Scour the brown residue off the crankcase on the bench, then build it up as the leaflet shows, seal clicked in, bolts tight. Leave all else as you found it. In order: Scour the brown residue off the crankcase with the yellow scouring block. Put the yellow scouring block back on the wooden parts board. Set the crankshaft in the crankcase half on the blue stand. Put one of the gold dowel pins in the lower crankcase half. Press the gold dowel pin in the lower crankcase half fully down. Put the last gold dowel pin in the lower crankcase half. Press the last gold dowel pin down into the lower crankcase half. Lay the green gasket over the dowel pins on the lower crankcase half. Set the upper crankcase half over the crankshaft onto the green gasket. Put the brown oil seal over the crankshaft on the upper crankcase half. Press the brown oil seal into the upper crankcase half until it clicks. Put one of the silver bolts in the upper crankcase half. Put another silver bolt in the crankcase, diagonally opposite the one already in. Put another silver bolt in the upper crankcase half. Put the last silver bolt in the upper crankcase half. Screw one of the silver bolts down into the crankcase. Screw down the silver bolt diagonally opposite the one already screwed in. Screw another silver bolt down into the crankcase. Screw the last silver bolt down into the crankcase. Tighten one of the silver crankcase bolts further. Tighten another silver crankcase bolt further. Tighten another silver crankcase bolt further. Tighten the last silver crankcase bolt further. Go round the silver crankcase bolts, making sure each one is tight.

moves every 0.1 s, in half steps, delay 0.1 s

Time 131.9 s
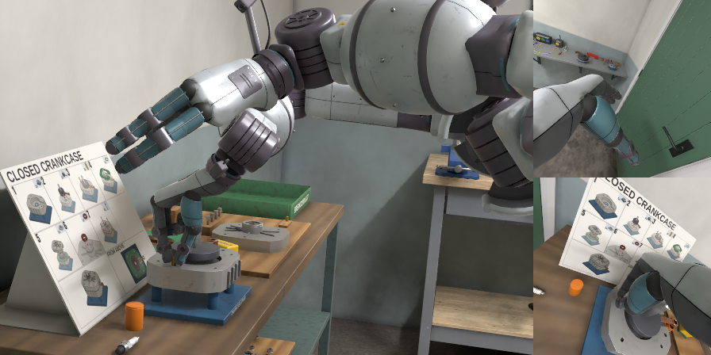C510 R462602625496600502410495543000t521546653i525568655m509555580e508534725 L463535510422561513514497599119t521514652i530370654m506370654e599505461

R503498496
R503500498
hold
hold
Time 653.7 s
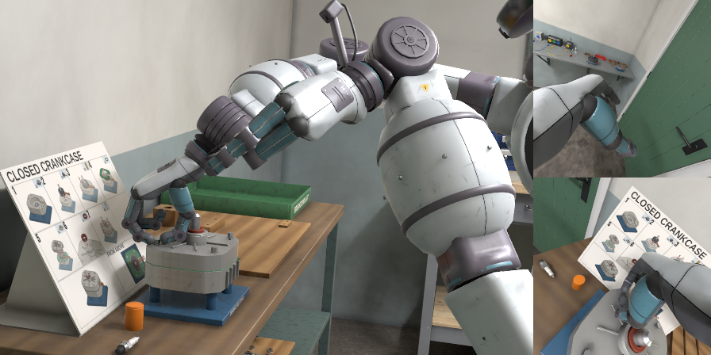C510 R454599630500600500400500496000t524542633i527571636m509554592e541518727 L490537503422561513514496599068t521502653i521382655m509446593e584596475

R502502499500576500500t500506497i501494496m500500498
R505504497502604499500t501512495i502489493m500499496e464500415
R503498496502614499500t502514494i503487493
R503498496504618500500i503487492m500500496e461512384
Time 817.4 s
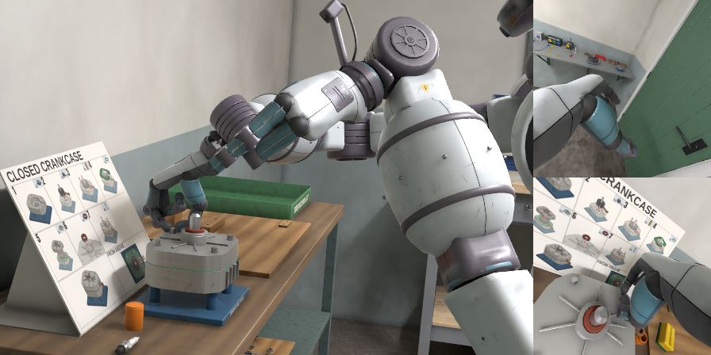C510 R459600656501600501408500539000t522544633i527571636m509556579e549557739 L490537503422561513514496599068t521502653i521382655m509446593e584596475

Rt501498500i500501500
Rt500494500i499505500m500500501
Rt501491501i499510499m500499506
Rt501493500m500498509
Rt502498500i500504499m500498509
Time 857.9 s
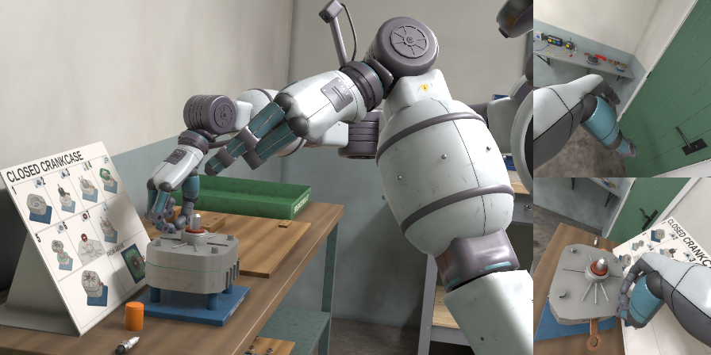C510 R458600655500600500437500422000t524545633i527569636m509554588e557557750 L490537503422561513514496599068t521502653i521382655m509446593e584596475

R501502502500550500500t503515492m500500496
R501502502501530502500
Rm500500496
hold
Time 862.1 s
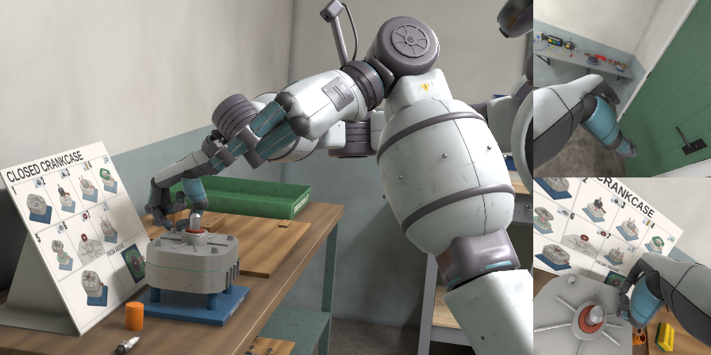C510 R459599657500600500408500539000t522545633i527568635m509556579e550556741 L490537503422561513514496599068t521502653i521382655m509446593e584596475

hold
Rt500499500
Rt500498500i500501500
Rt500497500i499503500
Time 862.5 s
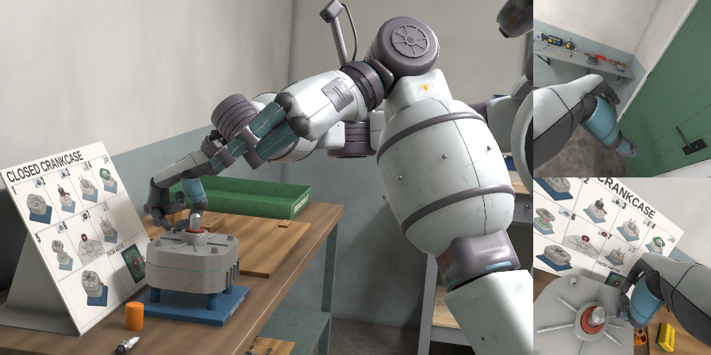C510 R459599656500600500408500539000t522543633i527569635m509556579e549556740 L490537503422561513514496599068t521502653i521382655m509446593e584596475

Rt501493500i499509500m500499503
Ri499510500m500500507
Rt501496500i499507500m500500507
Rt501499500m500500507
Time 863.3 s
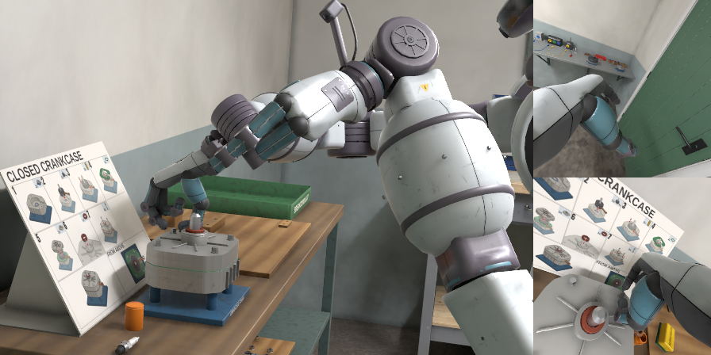C510 R459599656500600500408500539010t524537633i526579635m508555591e550556740 L490537503422561513514496599068t521502653i521382655m509446593e584596475

Rm500500501
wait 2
R501506497
R501510493500492500500
R501510493500456500500
R498504497499418498500e539494554
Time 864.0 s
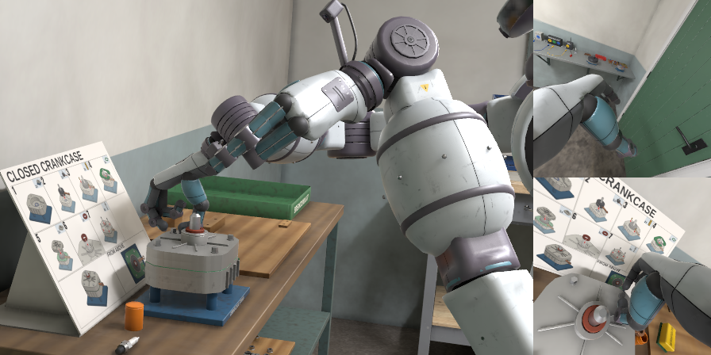C510 R459600656500600500408500539010t524537633i526579635m508554592e550557740 L490537503422561513514496599068t521502653i521382655m509446593e584596475

R499500503499402498500e543480561
R499500503498404501500e534476550
R501502497497410502500
R501502493496416500500t501503499i501494498m500499498
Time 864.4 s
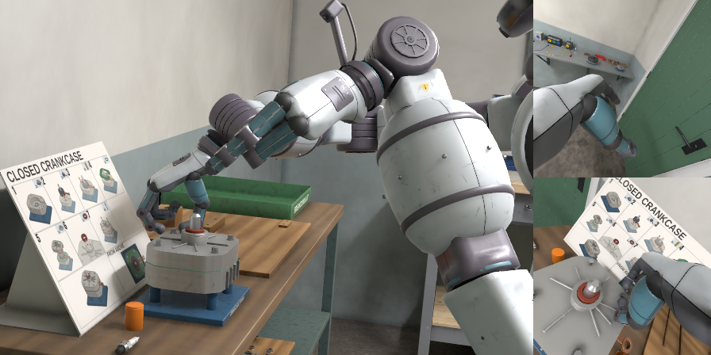C510 R458601656501600502402501479012t524537633i525582636m508555593e556553750 L490537504422561513514496599068t521502653i521382655m509446593e584596475

R502502492497420499500t501500500i501496499m500499500
R506502490497420499500t500502499i501494497m500499499
R511502487499420498500t501506498i502490495m500500497e487510480
R514502483499420498500t501512495i503484492m500499496e478514469
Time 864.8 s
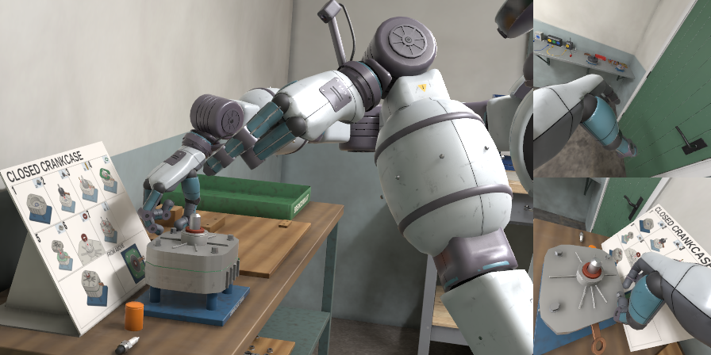C510 R456600657500600501423500436011t525538633i525584637m509555593e558554752 L489537503422561513514496599068t521502653i521382655m509446593e583596475

R517502481499440498500t501514494i503481491m500499496e480512472
R504500495500470500500t499493503i499504503m500499500
R500500496500492500500t500492503i498509505m500500503
Rt500491503i498511506
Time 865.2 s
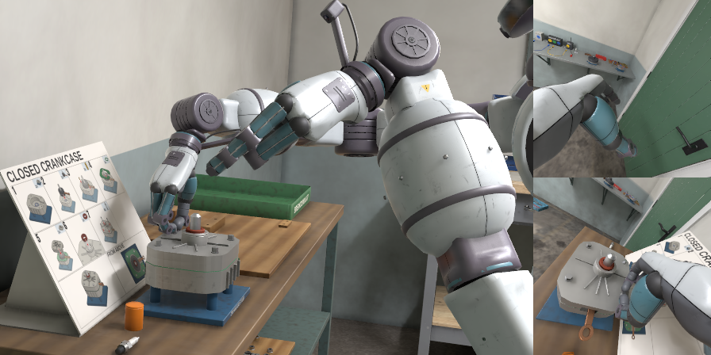C510 R458601655500600500460500408000t524544631i528571631m509554589e554556747 L490537503422561513514496599068t521502653i521382655m509446593e584596475

R500500500t500496501i499504501
Rt500503500i500498501m500501502
R499498503t500506500i500495500
R498496505
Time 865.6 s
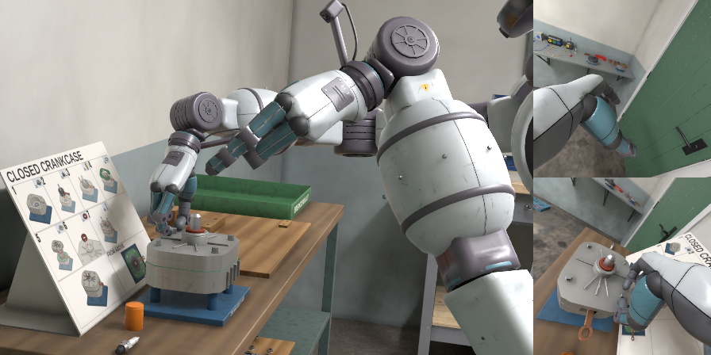C510 R458600655500600500460500408010t524536634i526580635m509554592e554556747 L490537503422561513514496599068t521502653i521382655m509446593e584596475

R498498505500502500500t500504500i501495500
Ri500495500
R500500500500502500500t500502500i500495500
R500500500500510500500t500503500i500495500
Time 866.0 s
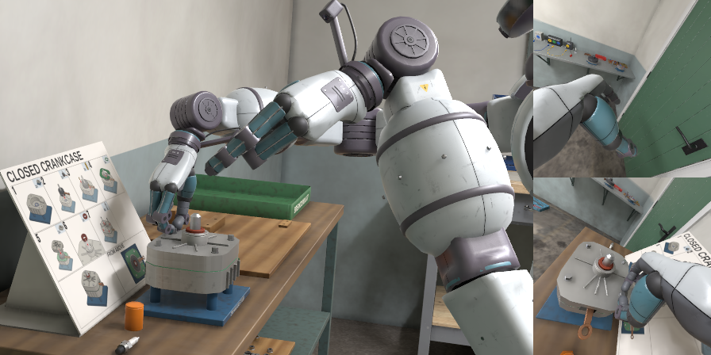C510 R458600655500600500460500409001t524542634i527573636m509554593e554556747 L490537503422561513514496599068t521502653i521382655m509446593e584596475

R501500502500536500500t500504500i500500499
R501500502500552500500t500500499i500498499
R501500502500538500500t501506496i501493496m500500498
Rt502511493i503486493m500499496
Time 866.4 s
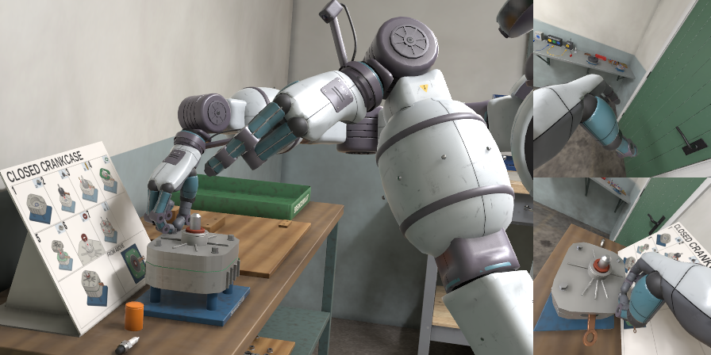C510 R458600656500600500441501419000t524545634i527571636m509554593e557554750 L490537503422561513514496599068t521502653i521382655m509446593e584596475

Rt502515492i503484491
Rt502514493m500500496
Ri501484491m500500496
R503500501500520500500t502515493m500500496e505488509
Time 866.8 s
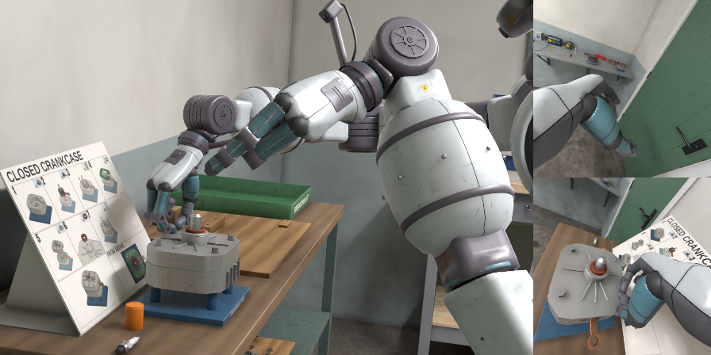C510 R458600656500600500436500423000t525545632i532569635m509554589e557554751 L490537503422561513514496599068t521502653i521382655m509446593e584596475

R503502501500546500500m500500496
R499502503501546502500m500500496
R499502503501526502500
Rt506515492i500484490m500500496
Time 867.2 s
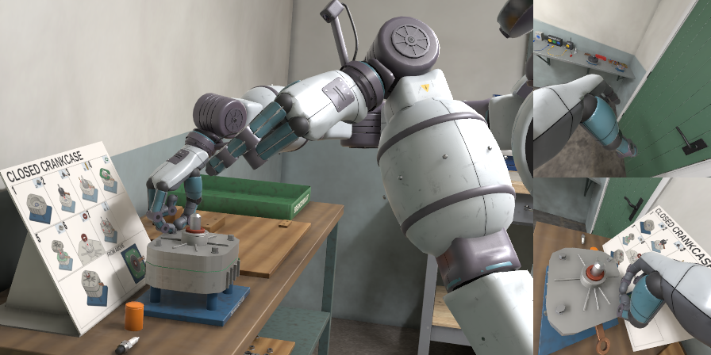C510 R458600655500600500421500438000t521546633i530569636m509554584e558551752 L490537503421561513514496599068t521502653i521382655m509446593e584596475

hold
hold
R499504503500528500500t506515492m500502498
R499504503500552500500
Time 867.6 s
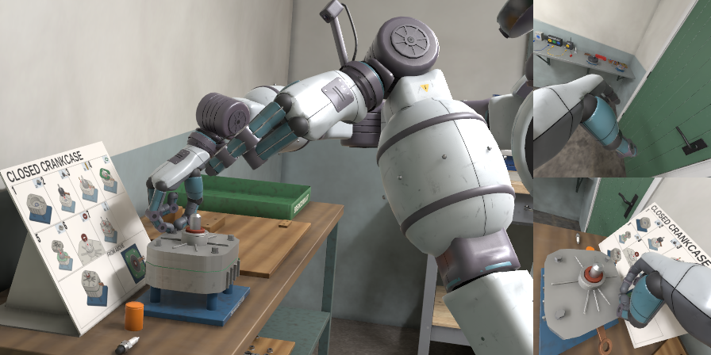C510 R458600656500600500419500441000t522545633i528570636m509554580e558551753 L490537503422561513514496599068t521502653i521382655m509446593e584596475

R501502502500544500500
R500502500500520500500
hold
R500504500
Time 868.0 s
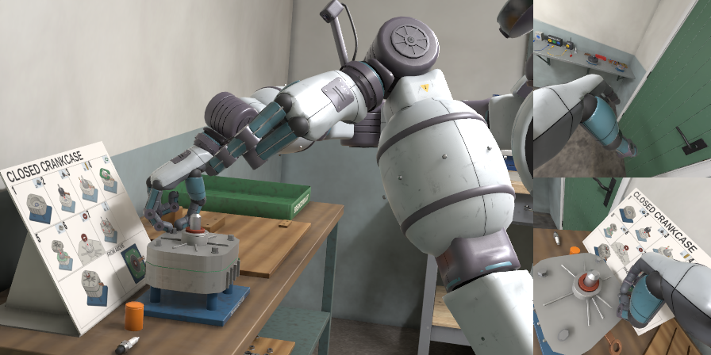C510 R458600656500600500407500463000t522545633i528569636m509556578e558551752 L490537503422561513514496599068t521502653i521382655m509446593e584596475

hold
R500504500500516500500e496494497
R502504499502544499500
R502504499502550499500
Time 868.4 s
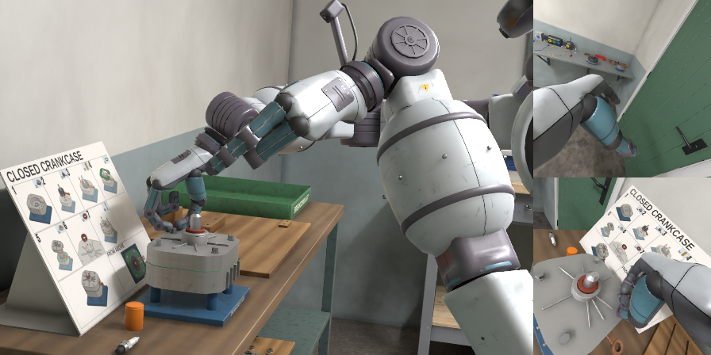C510 R458600656500600500404500471000t523545633i528569636m509556578e558551752 L490537503422561513514496599068t521502653i521382655m509446593e584596475

R501504497500530500500
hold
Rt507516491i503486491
hold
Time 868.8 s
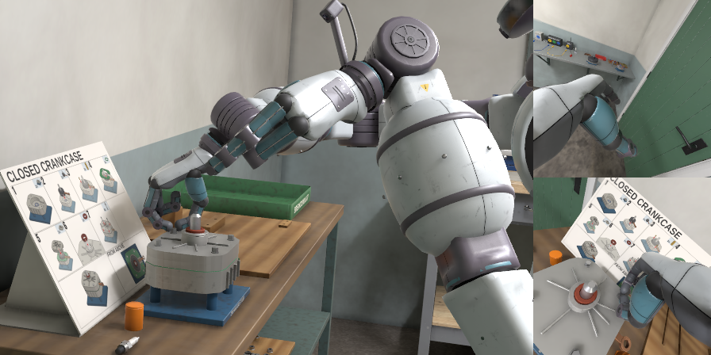C510 R458600657500600500401500489000t522545633i528568635m509556578e556551750 L490537503422561513514496599068t521502653i521382655m509446593e583596475

R500504496502504499500
R502504495502528499500
R502504495500550500500i503487492e477498471
R502504495500542500500
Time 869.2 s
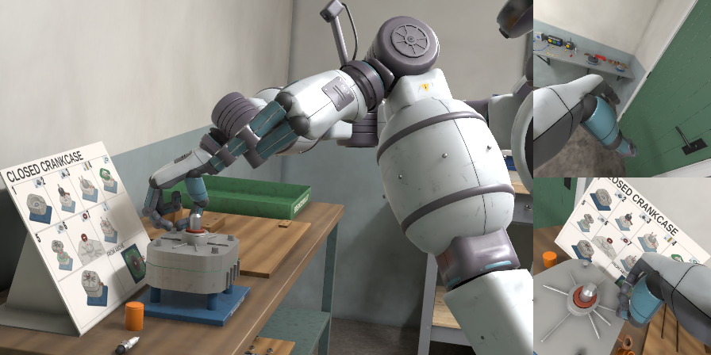C510 R458600657500600500400500501000t523545633i527568635m509556578e555551749 L490537503422561513514496599068t521502653i521382655m509446593e583596475

hold
hold
hold
R501504493502528499500
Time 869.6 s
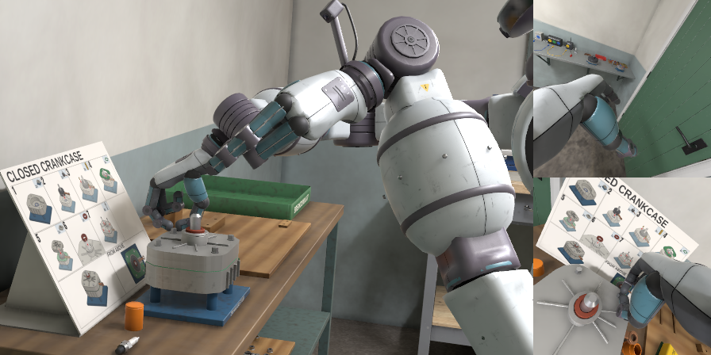C510 R458599657500600500401500515000t523545633i528568635m509556578e553550747 L490537503422561513514496599068t521502653i521382655m509446593e584596475

R501504493502552499500
R500504491500544500500
R498504492500520500500
hold
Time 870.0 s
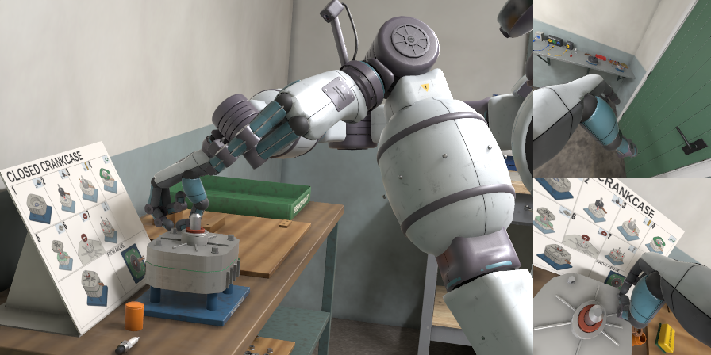C510 R459599657500600500408500539000t522545633i528568635m509556578e550551742 L490537503422561513514496599068t521502653i521382655m509446593e584596475

hold
R496504493502500499500
R499502498500500500500
hold
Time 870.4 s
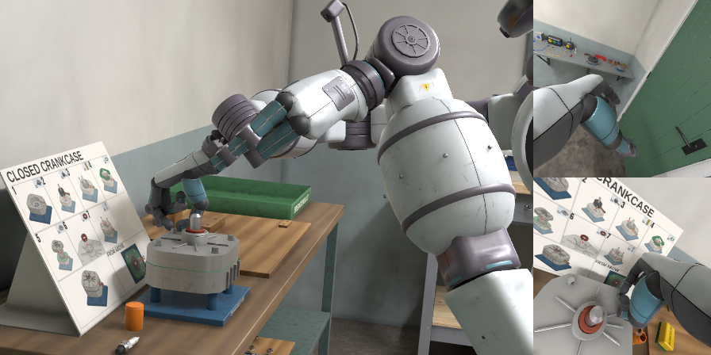C510 R459599657500600500408500540000t522545633i528568635m509556578e549552742 L490537503421561513514496599068t521502653i521382655m509446593e584596475

Rt508517490i502488493
hold
R499500498
hold
hold
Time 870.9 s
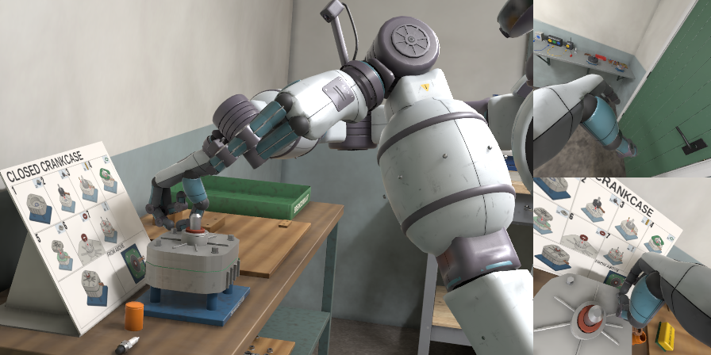C510 R459599658499600499408500540000t523545633i528567635m509556578e550552742 L490537503422561513514496599068t521502653i521382655m509446593e584596475

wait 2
Rt503509496i501494497
Rt499500500i500499500
Rt500499500i500501500
hold
R499502498t501498500i500502500
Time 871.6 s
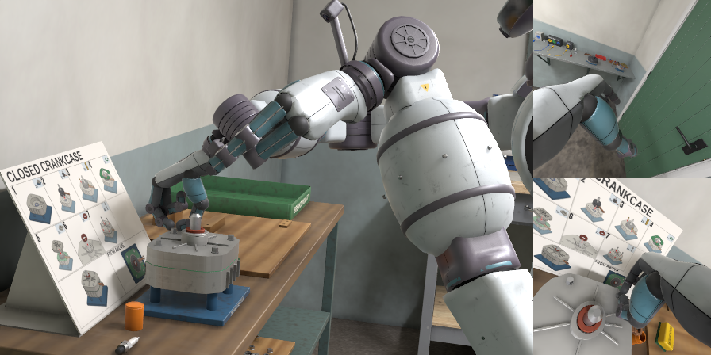C510 R459599658499600499408500540000t523544634i528567635m509556578e550552742 L490537503422561513514496599068t521502653i521382655m509446593e584596475

Ri500502500
Rt500494500i499506500m500500501
Rt500491499i498510500m500499506
Rt500494500m500500507
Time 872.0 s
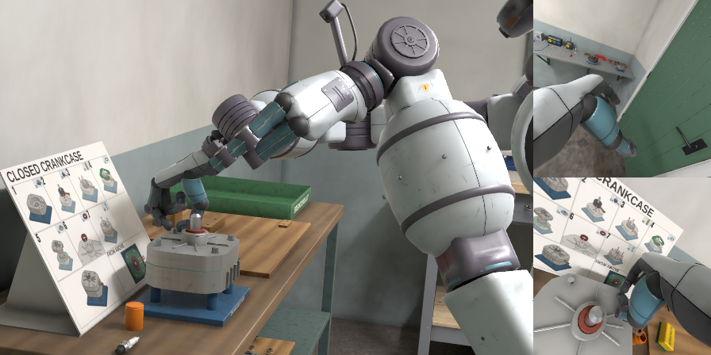C510 R459600657499600499408500540002t524541634i527570635m509556579e550552742 L490537503422561513514496599068t521502653i521382655m509446593e584596475

Rt500499500m500500507
Rm500500507
Rm500499506
Rm500499505
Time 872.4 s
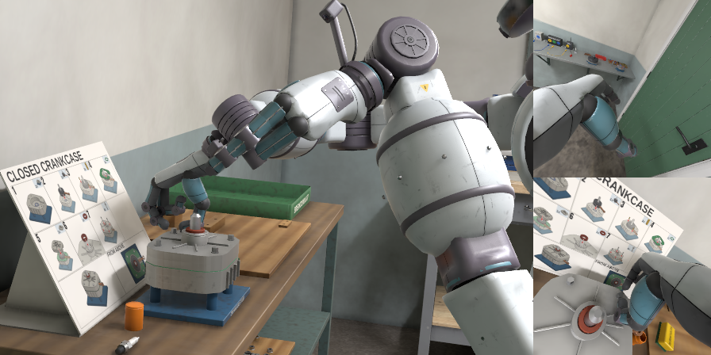C510 R459600657500600499408500540010t524537633i526579635m509555587e550552742 L490537503422561513514496599068t521502653i521382655m509446593e584596475

Rm500499503
hold
hold
R500502491
R497504483502494499500
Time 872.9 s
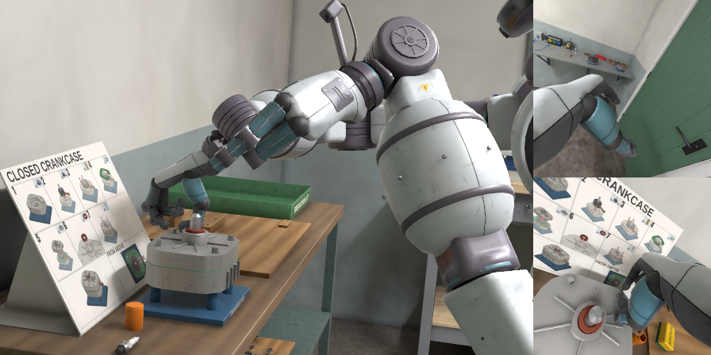C510 R459600657500600499408500540009t524537633i526579635m509554592e550552742 L490537503422561513514496599068t521502653i521382655m509446593e584596475

R496504484503458498500
R496502493502422499500e532492546
R497500504499404498500e542488559
R500498504497406499500e537478550
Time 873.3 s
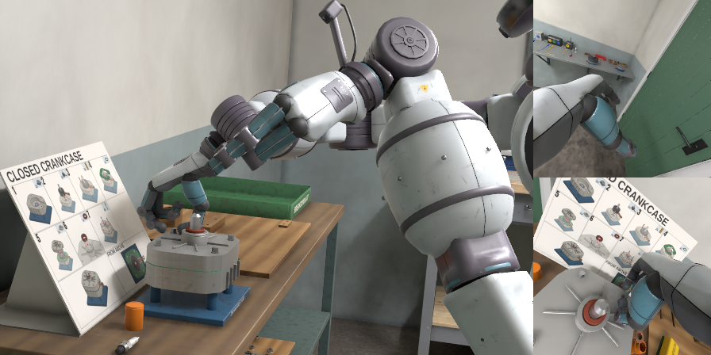C510 R458600654501600502401501514009t524537633i526579635m509554592e552551745 L490537503422561513514496599068t521502653i521382655m509446593e584596475

R498500501496412500500
R496498497496418500500i500500501
R496502497497422499500e507506508
R496498497497424499500
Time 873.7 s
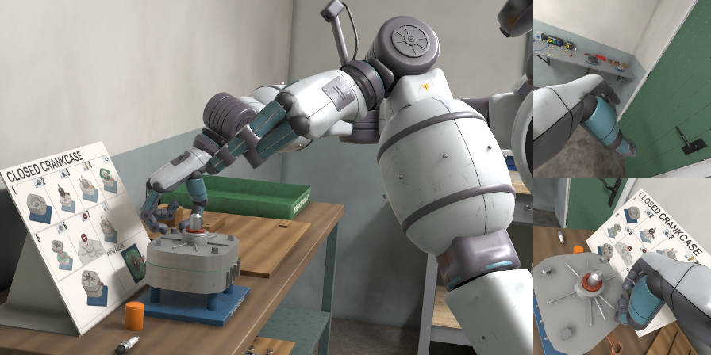C510 R458600655501600502411502454009t524537633i526579635m509554592e557549752 L490537503422561513514496599068t521502653i521382655m509446593e584596475

R499500498497424499500
R499500498497430499500
R497502499497462499500
R500500500497496499500
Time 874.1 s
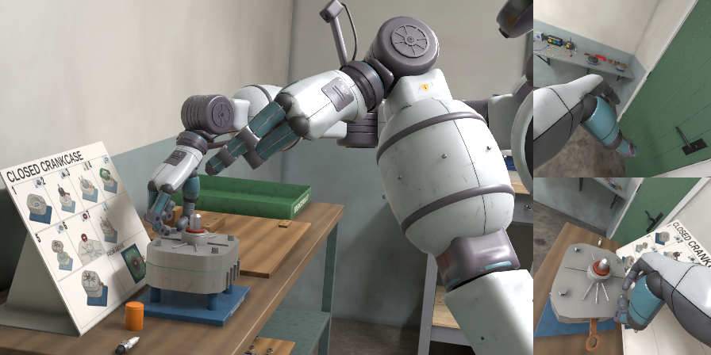C510 R458600654500600502446501416009t524537633i526579636m509554592e555552749 L490537503422561513514496599068t521502653i521382655m509446593e584596475

R502500499499510498500
hold
hold
R498502501
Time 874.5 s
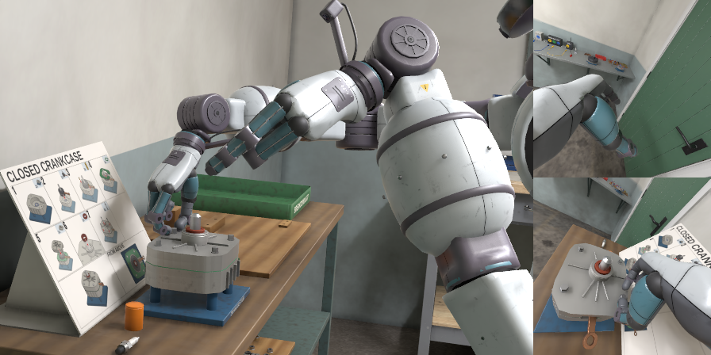C510 R458600654501600501447501415009t524537633i526579636m509554592e555552749 L490537503422561513514496599068t521502653i521382655m509446593e584596475

Re501492502
hold
hold
hold
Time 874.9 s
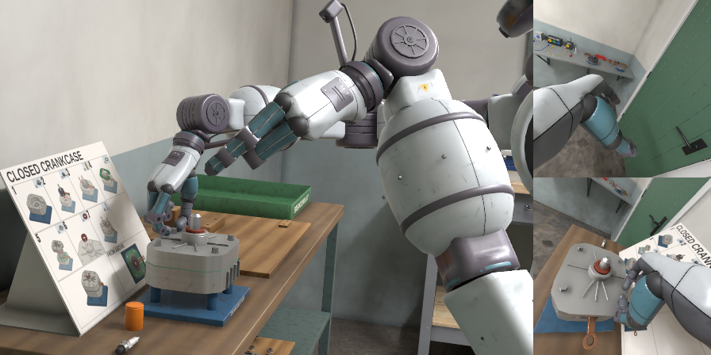C510 R458600654501600501447501415009t524537633i526579636m509554592e555551749 L490537503422561513514496599068t521502653i521382655m509446593e584596475

R500500504t500503500i500496500
R502498508498500501500t501505500i501495500
Ri501495500
R500500504500502500500t500503500i500495500
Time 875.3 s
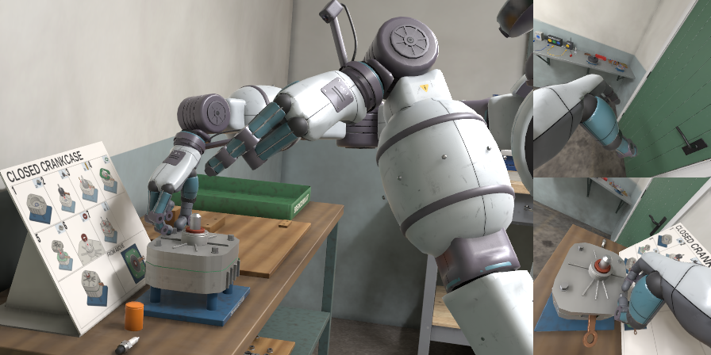C510 R458600655500600500447500415004t524540633i527575636m509554592e556551750 L490537503422561513514496599068t521502653i521382655m509446593e584596475

Rt500502500i500495500
R500500500500504500500t500503500i501495500
R500500500500516500500t500503500i500500499
R501500502500528500500t500501500
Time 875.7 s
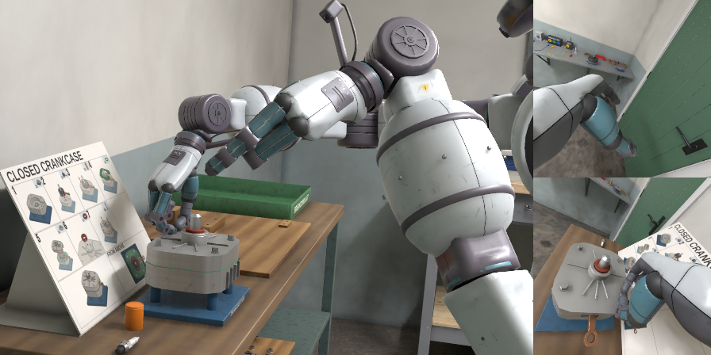C510 R458600655500600500445500417000t524543634i527571636m509554592e556551750 L490537503422561513514496599068t521502653i521382655m509446593e584596475

R501500502499522503500t501505497i501493496m500500499
Rt502511494i503486494m500500496
R501500497500502500500t502516491i503482491
Ri503483490m500500496
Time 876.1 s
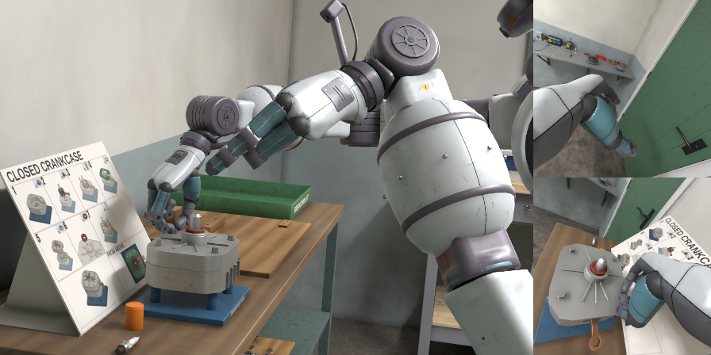C510 R458600656499600500435499424000t525545632i528570635m509554590e557550752 L490537503422561513514496599068t521502653i521382655m509446593e584596475

Rt502516492i502482490m500500496
Rm500500496
R500502500500508500500i503482489m500500496
R501504502500522500500m500500496
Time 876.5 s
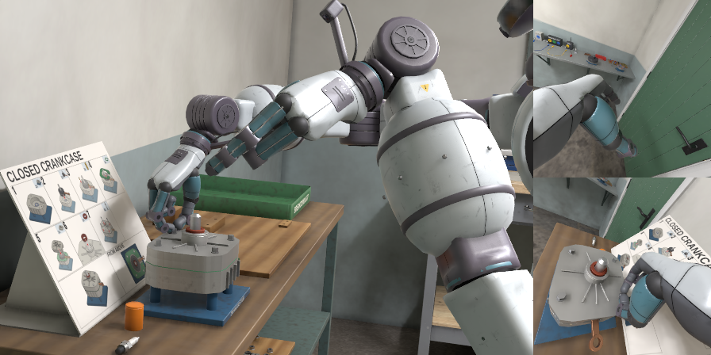C510 R458600655500600500434500425000t523545633i527569636m509554585e557550752 L490537503422561513514496599068t521502653i521382655m509446593e584596475

R503504501500526500500
Rm500500496
hold
hold
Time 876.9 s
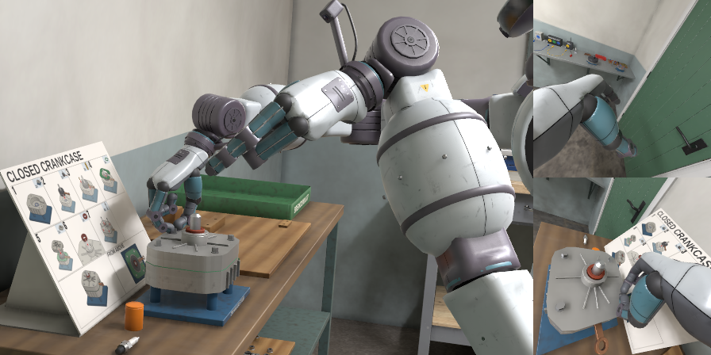C510 R458600655500600500425500434000t523545633i527570636m509554581e558549753 L490537503422561513514496599068t521502653i521382655m509446593e584596475

R501506502500516500500m500502498e503490505
R501506502500528500500
R501506502500524500500
hold
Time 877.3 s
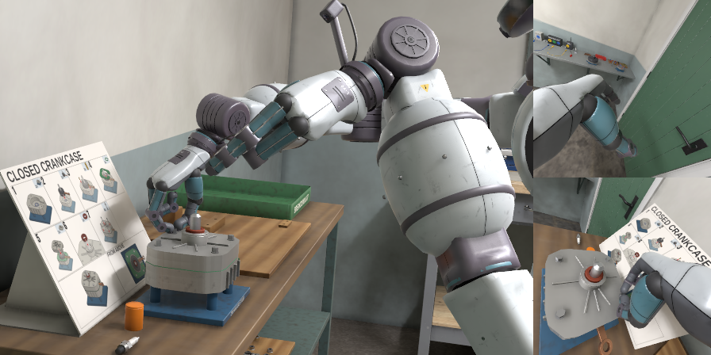C510 R458600655500600500418499443000t522545633i527570636m509556578e558548753 L490537503422561513514496599068t521502653i521382655m509446593e584596475

hold
hold
R499508503502516499500
R500508504502530499500
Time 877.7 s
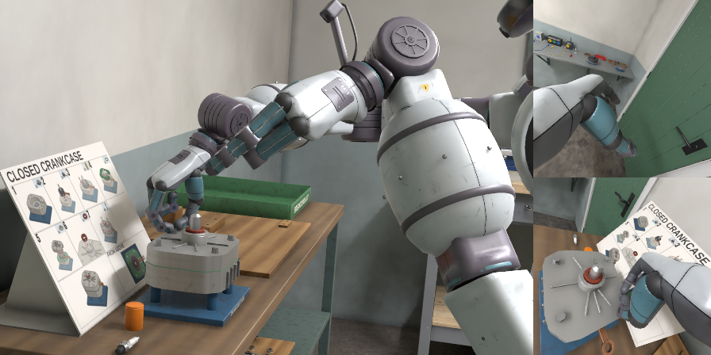C510 R458600655500600499417499445000t522545633i527570636m509556578e558548753 L490537503422561513514496599068t521502653i521382655m509446593e584596475

R500508504500524500500
hold
hold
R499508503502516499500
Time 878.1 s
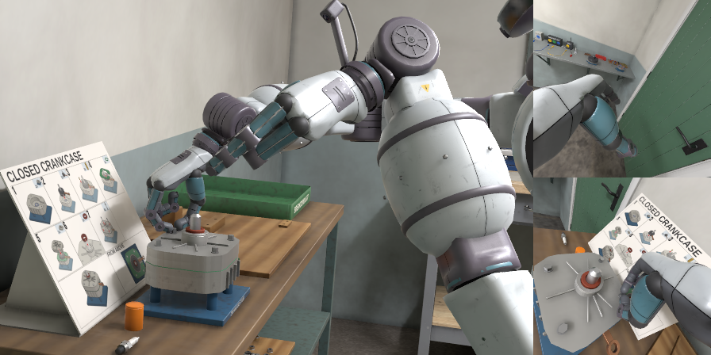C510 R458600656499600499410499456000t521545633i527569636m509556578e558548753 L490537503422561513514496599068t521502653i521382655m509446593e584596475

R500508504502530499500
R499508503502526499500
Rt507516492
R499508503500502500500
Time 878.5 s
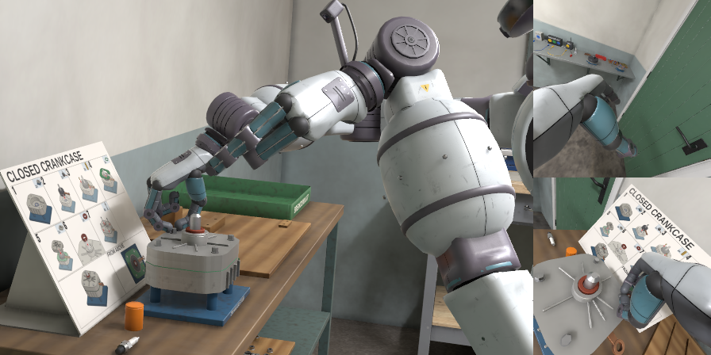C510 R458600656500600500405500469000t522545633i527569636m509556578e557548752 L490537503422561513514496599068t521502653i521382655m509446593e584596475

hold
hold
R503510498500514500500e495496496
R503510498500528500500
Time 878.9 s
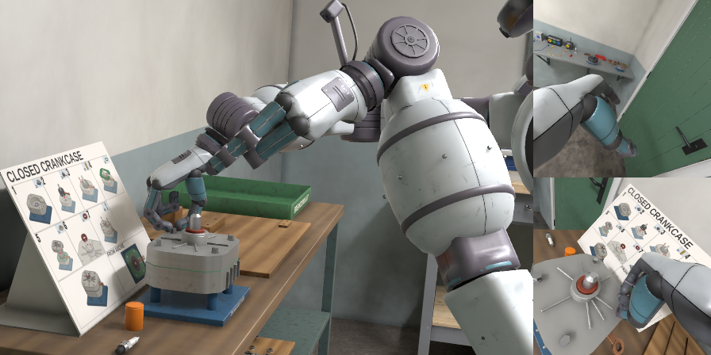C510 R458600656500600500405499470000t524544633i527569636m509556578e558548753 L490537503422561513514496599068t521502653i521382655m509446593e584596475

R503510496502524499500
R503510496
hold
hold
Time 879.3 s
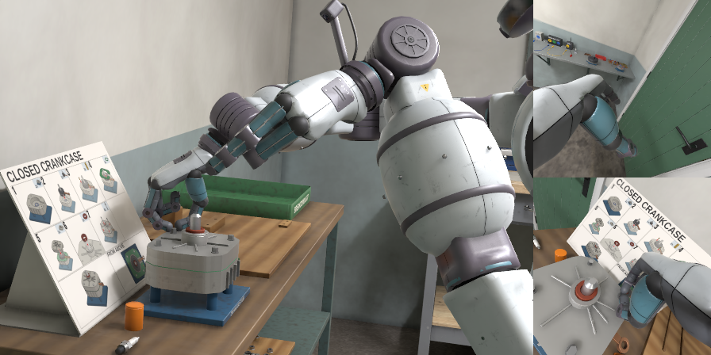C510 R458600656500600500402500483000t523545633i527568635m509556578e556547752 L490537503422561513514496599068t521502653i521382655m509446593e584596475

R500500500500500500500
hold
R499502498
hold
R500500500
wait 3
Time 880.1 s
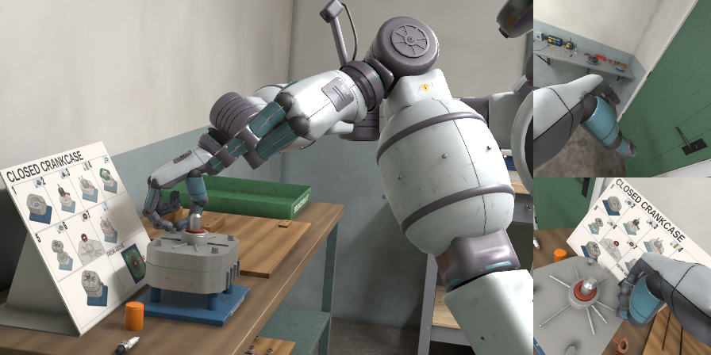C510 R458599657500600500402500483000t524544634i527568635m509556578e557547752 L490537503422561513514496599068t521502653i521382655m509446593e584596475

hold
Rt503509496i502492495
Rt499500500i500499500
Rt500499500i500501500
hold
Rt501498500i500502500
hold
Rt500494500i499506500m500500501
Rt500492500i499510500m500499506
Rt500494500m500499507
